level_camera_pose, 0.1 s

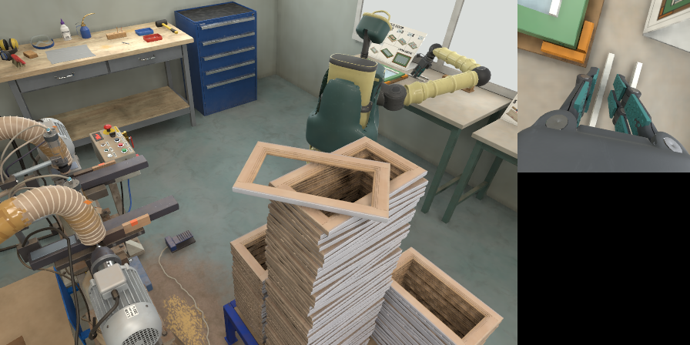R 1186 1118 2614, -24 91 34, 83 0 56, 28. Base. Camera 1153, 0 62 78, 100 0 0
R796779904476591534583500556028 B500500500

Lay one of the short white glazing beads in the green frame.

R796782904476591535583500556028
